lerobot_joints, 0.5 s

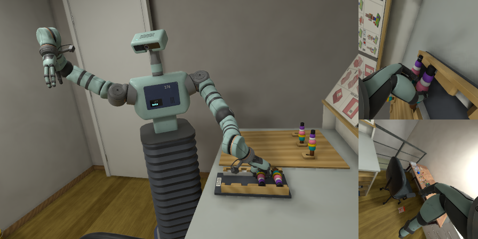R joints 40 127 -10 101 149 -91 42, 340 -423 513, 0 0 -100, 100 0 0, 81, tips 13 -10 103, 18 89 104, 3 90 105. L joints 55 16 -25 45 44 -133 119, 556 298 50, -36 17 -92, -43 -90 0, 13, tips 13 -22 104, 14 -58 105, 5 -38 53. Torso joints 399. Base. Camera 1279 -111 565, -95 15 -29, 19 97 -13
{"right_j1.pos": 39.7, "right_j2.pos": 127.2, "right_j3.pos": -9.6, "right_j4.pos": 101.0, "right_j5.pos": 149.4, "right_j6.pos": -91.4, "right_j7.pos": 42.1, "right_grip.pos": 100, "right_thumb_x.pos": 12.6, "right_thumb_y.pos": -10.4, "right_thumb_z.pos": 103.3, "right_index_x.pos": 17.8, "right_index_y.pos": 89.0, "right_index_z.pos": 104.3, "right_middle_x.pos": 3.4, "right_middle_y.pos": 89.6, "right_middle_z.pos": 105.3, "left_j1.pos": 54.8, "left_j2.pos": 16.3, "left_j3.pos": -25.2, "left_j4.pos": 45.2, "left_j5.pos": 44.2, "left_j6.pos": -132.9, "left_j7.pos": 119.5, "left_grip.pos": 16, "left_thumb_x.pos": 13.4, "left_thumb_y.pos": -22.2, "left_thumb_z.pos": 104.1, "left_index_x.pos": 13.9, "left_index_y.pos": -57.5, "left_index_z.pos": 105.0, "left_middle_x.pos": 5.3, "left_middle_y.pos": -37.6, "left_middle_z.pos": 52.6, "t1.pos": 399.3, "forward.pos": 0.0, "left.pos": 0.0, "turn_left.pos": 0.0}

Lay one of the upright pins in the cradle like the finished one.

{"right_j1.pos": 39.7, "right_j2.pos": 127.2, "right_j3.pos": -9.5, "right_j4.pos": 101.0, "right_j5.pos": 149.3, "right_j6.pos": -91.4, "right_j7.pos": 42.2, "right_grip.pos": 100, "right_thumb_x.pos": 12.6, "right_thumb_y.pos": -10.3, "right_thumb_z.pos": 103.3, "right_index_x.pos": 17.8, "right_index_y.pos": 89.0, "right_index_z.pos": 104.3, "right_middle_x.pos": 3.4, "right_middle_y.pos": 89.6, "right_middle_z.pos": 105.3, "left_j1.pos": 54.9, "left_j2.pos": 16.2, "left_j3.pos": -25.7, "left_j4.pos": 44.5, "left_j5.pos": 43.8, "left_j6.pos": -131.7, "left_j7.pos": 119.1, "left_grip.pos": 21, "left_thumb_x.pos": 13.5, "left_thumb_y.pos": -19.2, "left_thumb_z.pos": 104.3, "left_index_x.pos": 13.6, "left_index_y.pos": -60.8, "left_index_z.pos": 105.5, "left_middle_x.pos": 5.3, "left_middle_y.pos": -37.6, "left_middle_z.pos": 52.5, "t1.pos": 399.3, "forward.pos": -0.1, "left.pos": 0.0, "turn_left.pos": 0.0}
